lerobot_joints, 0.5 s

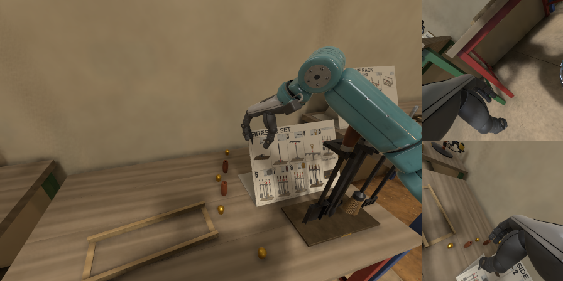R joints 94 50 -45 101 72 -90 17, 610 -258 953, 2 -2 -100, 91 41 1, 43, tips 15 18 124, 21 76 125, 4 76 125. L joints -46 2 37 99 96 -36 -87, 95 419 483, 0 0 -100, -100 0 0, 49, tips 15 -15 124, 21 -79 126, 4 -79 125. Torso joints 126. Base. Head -15 31. Camera 242 -24 1199, 83 -23 -51, -26 -96 0
{"right_j1.pos": 94.4, "right_j2.pos": 50.0, "right_j3.pos": -45.5, "right_j4.pos": 101.4, "right_j5.pos": 72.3, "right_j6.pos": -89.9, "right_j7.pos": 17.5, "right_grip.pos": 45, "right_thumb_x.pos": 14.8, "right_thumb_y.pos": 17.8, "right_thumb_z.pos": 124.3, "right_index_x.pos": 20.8, "right_index_y.pos": 76.3, "right_index_z.pos": 125.4, "right_middle_x.pos": 4.1, "right_middle_y.pos": 76.2, "right_middle_z.pos": 125.2, "left_j1.pos": -45.7, "left_j2.pos": 1.8, "left_j3.pos": 37.1, "left_j4.pos": 99.5, "left_j5.pos": 95.6, "left_j6.pos": -36.2, "left_j7.pos": -86.7, "left_grip.pos": 52, "left_thumb_x.pos": 15.2, "left_thumb_y.pos": -14.7, "left_thumb_z.pos": 124.2, "left_index_x.pos": 21.0, "left_index_y.pos": -79.1, "left_index_z.pos": 125.6, "left_middle_x.pos": 4.2, "left_middle_y.pos": -79.2, "left_middle_z.pos": 125.4, "t1.pos": 125.7, "forward.pos": 0.0, "left.pos": 0.0, "turn_left.pos": 0.0, "pan.pos": -15.3, "tilt.pos": 30.8}

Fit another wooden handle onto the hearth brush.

{"right_j1.pos": 83.7, "right_j2.pos": 44.6, "right_j3.pos": -52.7, "right_j4.pos": 101.1, "right_j5.pos": 51.7, "right_j6.pos": -82.7, "right_j7.pos": 37.0, "right_grip.pos": 45, "right_thumb_x.pos": 14.9, "right_thumb_y.pos": 17.6, "right_thumb_z.pos": 124.3, "right_index_x.pos": 20.7, "right_index_y.pos": 76.4, "right_index_z.pos": 125.4, "right_middle_x.pos": 4.1, "right_middle_y.pos": 76.3, "right_middle_z.pos": 125.2, "left_j1.pos": -45.6, "left_j2.pos": 1.8, "left_j3.pos": 37.0, "left_j4.pos": 99.5, "left_j5.pos": 95.6, "left_j6.pos": -36.2, "left_j7.pos": -86.7, "left_grip.pos": 51, "left_thumb_x.pos": 15.3, "left_thumb_y.pos": -14.2, "left_thumb_z.pos": 124.2, "left_index_x.pos": 21.0, "left_index_y.pos": -79.2, "left_index_z.pos": 125.5, "left_middle_x.pos": 4.2, "left_middle_y.pos": -79.3, "left_middle_z.pos": 125.3, "t1.pos": 125.7, "forward.pos": -0.1, "left.pos": -0.1, "turn_left.pos": 0.0, "pan.pos": -15.2, "tilt.pos": 30.8}
